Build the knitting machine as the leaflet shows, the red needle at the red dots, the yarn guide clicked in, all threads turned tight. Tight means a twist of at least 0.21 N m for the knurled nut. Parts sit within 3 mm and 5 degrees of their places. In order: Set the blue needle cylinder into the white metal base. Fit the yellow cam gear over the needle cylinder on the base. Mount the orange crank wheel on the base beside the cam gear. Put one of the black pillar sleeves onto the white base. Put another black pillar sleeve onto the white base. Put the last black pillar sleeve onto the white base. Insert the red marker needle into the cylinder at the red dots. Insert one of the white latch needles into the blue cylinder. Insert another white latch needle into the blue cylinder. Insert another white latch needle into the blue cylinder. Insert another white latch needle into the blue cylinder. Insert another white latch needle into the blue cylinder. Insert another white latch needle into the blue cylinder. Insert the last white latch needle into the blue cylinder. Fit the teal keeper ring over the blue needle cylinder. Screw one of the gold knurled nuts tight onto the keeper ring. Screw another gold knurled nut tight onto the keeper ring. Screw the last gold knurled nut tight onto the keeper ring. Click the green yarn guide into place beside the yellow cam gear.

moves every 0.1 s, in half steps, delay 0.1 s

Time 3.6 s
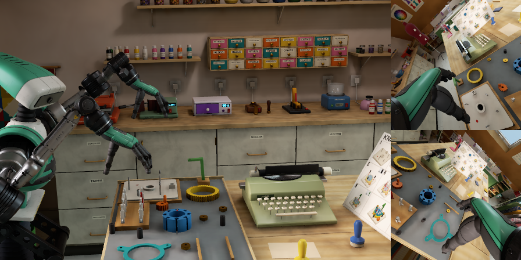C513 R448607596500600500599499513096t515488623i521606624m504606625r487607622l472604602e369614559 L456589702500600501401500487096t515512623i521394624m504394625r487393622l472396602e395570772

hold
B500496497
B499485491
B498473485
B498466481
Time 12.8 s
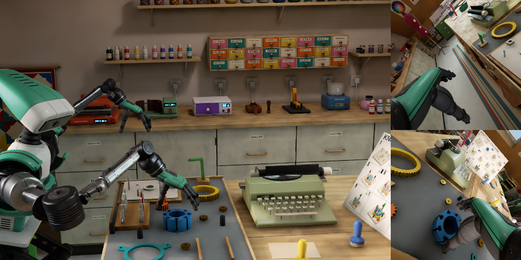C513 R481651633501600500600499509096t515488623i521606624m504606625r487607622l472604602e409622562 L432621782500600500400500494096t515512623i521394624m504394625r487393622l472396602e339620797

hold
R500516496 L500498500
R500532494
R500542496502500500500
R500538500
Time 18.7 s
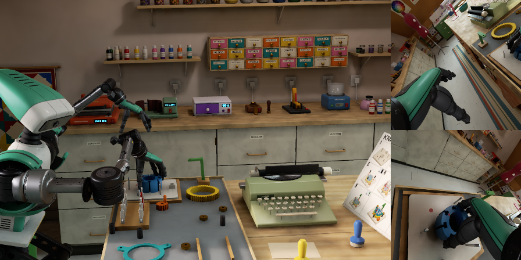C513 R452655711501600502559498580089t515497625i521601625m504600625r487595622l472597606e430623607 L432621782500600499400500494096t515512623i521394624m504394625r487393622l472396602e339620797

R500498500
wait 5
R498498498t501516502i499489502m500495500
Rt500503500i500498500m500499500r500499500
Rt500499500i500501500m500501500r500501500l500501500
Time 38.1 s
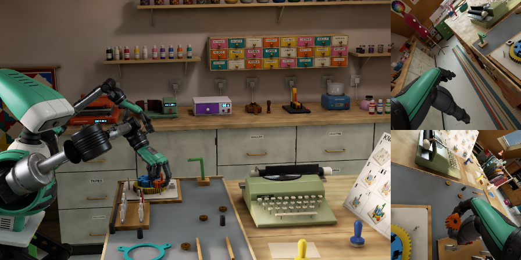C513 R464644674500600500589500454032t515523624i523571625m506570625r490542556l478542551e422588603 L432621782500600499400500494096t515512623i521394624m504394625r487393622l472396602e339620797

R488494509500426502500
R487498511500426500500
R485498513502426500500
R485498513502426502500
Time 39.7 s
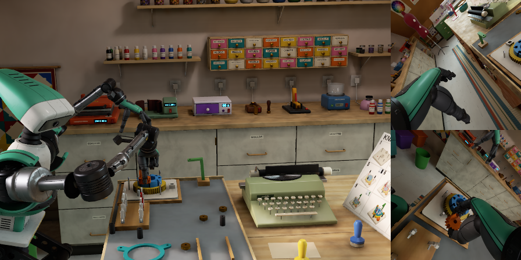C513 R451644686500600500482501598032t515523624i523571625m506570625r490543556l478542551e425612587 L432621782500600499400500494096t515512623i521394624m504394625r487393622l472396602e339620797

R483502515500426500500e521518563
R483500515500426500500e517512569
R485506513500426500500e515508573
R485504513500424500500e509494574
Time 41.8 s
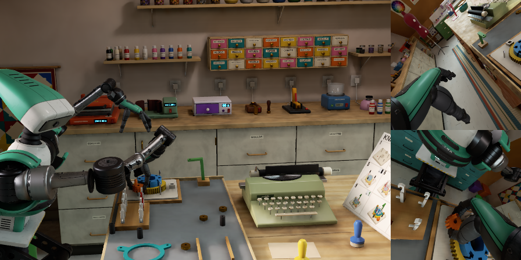C513 R444655693499600499404499528032t515523624i523571625m506570625r490543556l478542551e431619619 L432621782500600499400500494096t515512623i521394624m504394625r487393622l472396602e339620797

R498508500
R500510498
R500510498
R500508500
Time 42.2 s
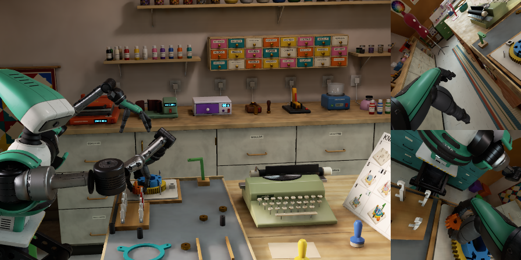C513 R444657693499600499404499528032t515523624i523571625m506570625r490543556l478542551e431620618 L432621782500600499400500494096t515512623i521394624m504394625r487393622l472396602e339620797

R500508500
R500510500
R500510500
R498508500i499492498m500494499
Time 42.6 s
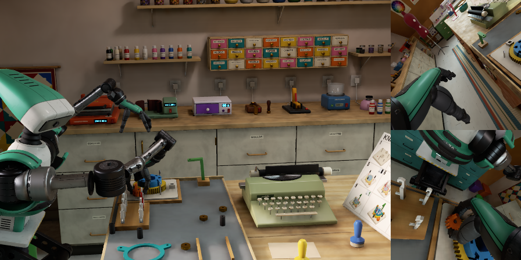C513 R444659693499600499404499528032t515523624i523571625m506570625r490543556l478542551e431621618 L432621782500600499400500494096t515512623i521394624m504394625r487393622l472396602e339620797

R498506500
hold
hold
R502500500t501507499i500496499m500497499
Rt500501500i500501500m500501500
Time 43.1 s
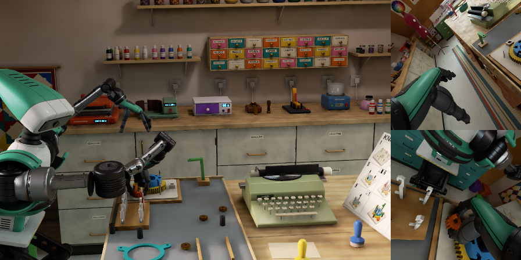C513 R444660693499600499404499528032t515523624i523570625m506570625r490543556l478542551e431622618 L432621782500600499400500494096t515512623i521394624m504394625r487393622l472396602e339620797

R500500500t500499500
Rt500498500i500501500m500501500
Rt500498500i500502500m500502500
R500496498t500498500i500503500m500503500
R500478498t500493500i500507500m500508500r500498504l501498502e500484500
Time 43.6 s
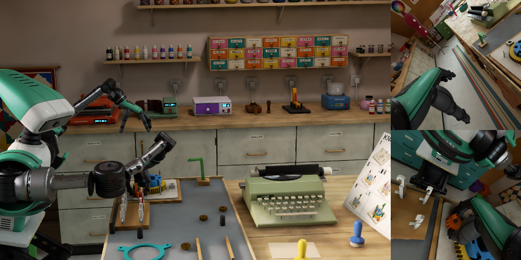C513 R444660693499600499404499528038t515520624i524573625m506573625r490543556l478542551e431622618 L432621782500600499400500494096t515512623i521394624m504394625r487393622l472396602e339620797

R498460500i500507500l500499503e498476502
R498452500r500498507l501498505e498476504
R498454500l500499503e498478504
R500472500r500500504
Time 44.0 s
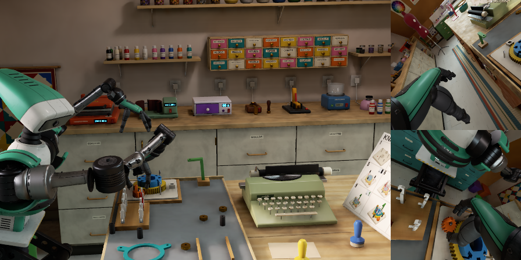C513 R444652693499600499404499528051t515514624i524580625m507580625r490541562l478540556e430618618 L432621782500600499400500494096t515512623i521394624m504394625r487393622l472396602e339620797

Rr500500502l500500502
R500498500r500500502
hold
Rr500500501l501500501
Rt500497501i499504501m499495498l501500501
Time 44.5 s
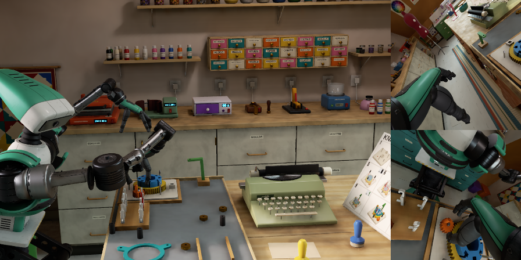C513 R444650693499600499404499528052t515513624i524580625m507580625r490541565l478540558e430616619 L432621782500600499400500494096t515512623i521394624m504394625r487393622l472396602e339620797

Rt500490501i497512501m499482489
Rt500481500i494519500m499469471
Rt500479498i493519497m500471459l500499501
Ri495512497m501486466
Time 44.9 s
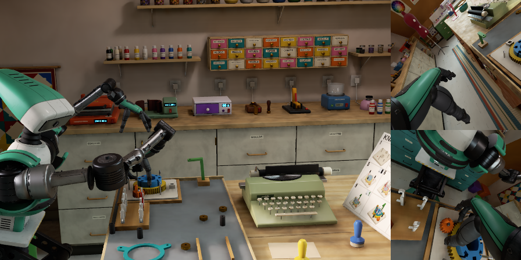C513 R444650693499600499404499528062t515498625i519598626m505553603r490541566l479540559e430616619 L432621782500600499400500494096t515512623i521394624m504394625r487393622l472396602e339620797

Rm501496481
Rm501499492
Rm500499497
hold
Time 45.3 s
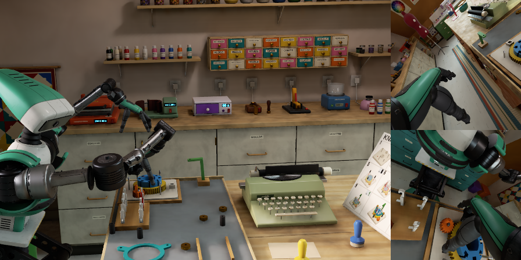C513 R444650693499600499404499528071t515488623i515606624m506544575r490540566l478539560e430616619 L432621782500600499400500494096t515512623i521394624m504394625r487393622l472396602e339620797

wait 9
R500496500
R500478498
R500460492500504500500t500507502i499492502
R504452466500522500500t500513502i499486502
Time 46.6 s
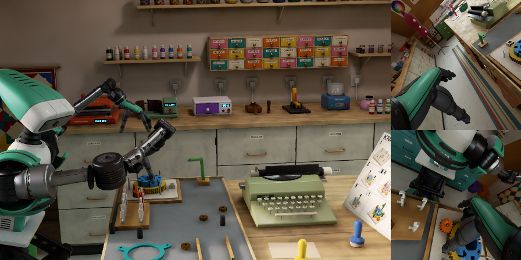C513 R444647692498600499404499529071t515488623i515606624m506544575r490540566l478539560e430615619 L432621782500600499400500494096t515512623i521394624m504394625r487393622l472396602e339620797

R507456434500540500500t500515501i500484501e496486406
R508472406502556500500i500489500e488494369
R511490392502566500500t500508499i500490499e471506351
R511496386500570500500t500510500i500488500e453508350
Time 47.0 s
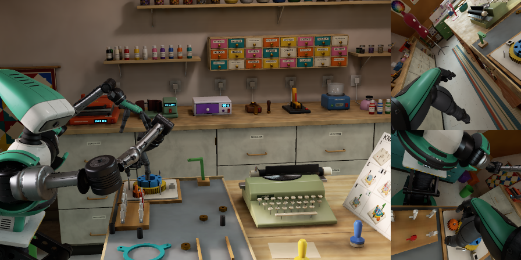C513 R446639677499600500419499558046t515505625i515587625m506544575r490540566l478539560e429613602 L432621782500600499400500494096t515512623i521394624m504394625r487393622l472396602e339620797

R509496386500570500500t500512500i500488500e440508363
R511496388500570500500t500511500i500488500e426508373
R511496388500570500500t500509500i500495500e415502386
R511498388500570500500t500509500i500495500
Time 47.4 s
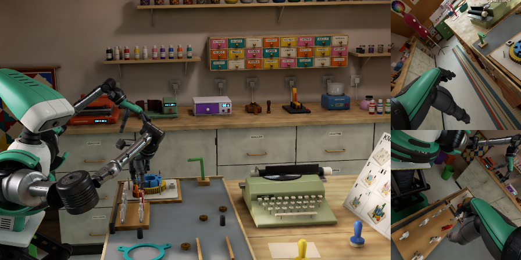C513 R448638656499600501453499588027t515516625i515574625m506543575r490540566l478539560e417614571 L432621782500600499400500494096t515512623i521394624m504394625r487393622l472396602e339620797

R511496388500570500500t500500499
R513498388498570500500t501504499i501490499m500500498r500500498l501501498
R513500390498570500500t500499500i500499500m500500499r500500501l501500500
R510512404498568500500t500506499i500497499r501500500
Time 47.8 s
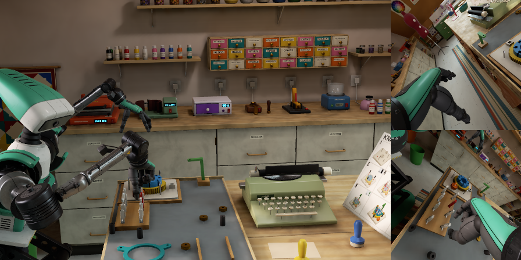C513 R451638629500600501511499599016t515523624i516566625m506543573r490540565l479539559e396616552 L432621782500600499400500494096t515512623i521394624m504394625r487393622l472396602e339620797

R507528422498560500500t500500501i499503500m500500501r500500501l500500501
R506548446500536500500t500501500i500499500
R506562466t501506499i501494499m500500499r500500498l500501498
R503564484t500501500i500501500m500500501r500499500l501500500
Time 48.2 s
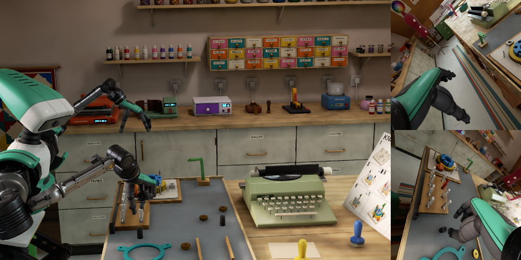C513 R452644614500600501544499590016t515524624i515567625m506543574r490540566l479539560e380619544 L432621782500600499400500494096t515512623i521394624m504394625r487393622l472396602e339620797

R500552494m500500501r500500501l500500501
R498530498r500500501
hold
hold
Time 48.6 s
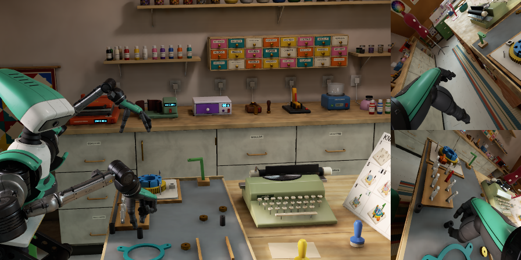C513 R453655612500600501544499590015t515526624i516567625m506543575r490540566l479539560e376621543 L432621782500600499400500494096t515512623i521394624m504394625r487393622l472396602e339620797

hold
R502510502
R502522502
R500528500
R500526500
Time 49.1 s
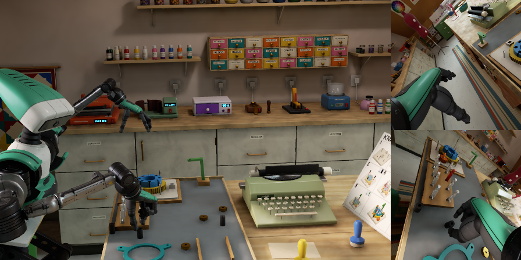C513 R453657612500600500544499590015t515525624i516568625m506543575r490540566l478539560e376621543 L432621782500600499400500494096t515512623i521394624m504394625r487393622l472396602e339620797

R498516500
hold
hold
Rt500503500i500499500
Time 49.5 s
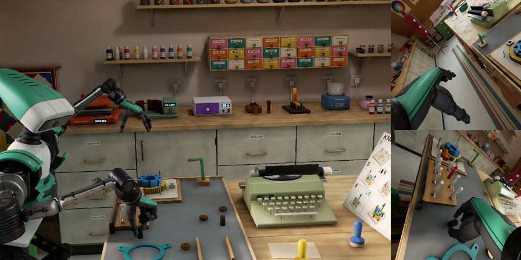C513 R453661612500600500544499590015t515525624i516568625m506543575r490540566l478539560e376622543 L432621782500600499400500494096t515512623i521394624m504394625r487393622l472396602e339620797

Rt500509500i500494500
Rt500511500i500490501
Rt500505500
Rt500500499i500499500
Rt501506498i501495498m500500499r500500499l500500499
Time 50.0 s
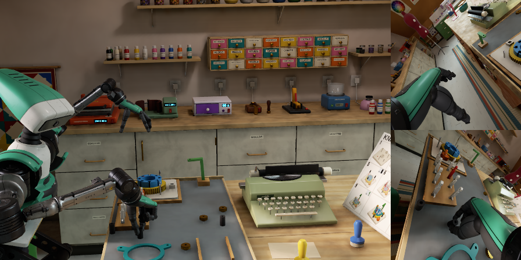C513 R453661612500600501544499590004t515533625i515562626m506543574r490540566l478539560e376621543 L432621782500600499400500494096t515512623i521394624m504394625r487393622l472396602e339620797

Rt501512496i502490496m500500497r500500497l501500497
Rt501515495i502487495
Rm500500497r500500497l501501497
Rt502514496i502487495m500500497r500500497
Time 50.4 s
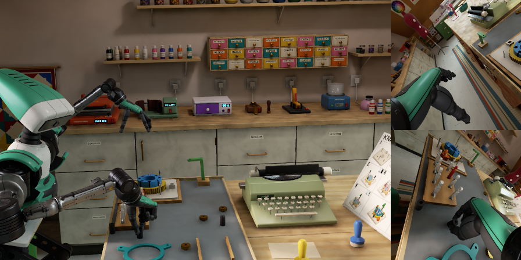C513 R453661612500600500544499590003t515534624i516560625m506544572r490540564l479539557e376621543 L432621782500600499400500494096t515512623i521394624m504394625r487393622l472396602e339620797

Rm500500497r500500497l500500498
Rm500500497r500500497l500500498
hold
R500496500m500500497r500501497l500501498
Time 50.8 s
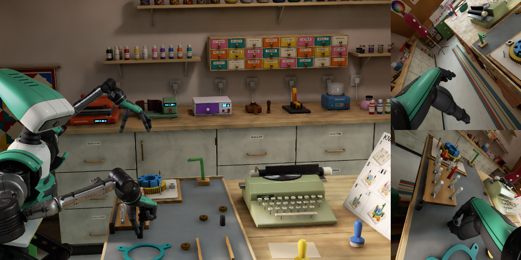C513 R453661612500600500544499590003t515534624i516560625m506544569r490540560l479540555e376621543 L432621782500600499400500494096t515512623i521394624m504394625r487393622l472396602e339620797

R500478500
R500454500m500500497l500501498
R500424500498500500500m500500497r499501498l500501498
R500402504
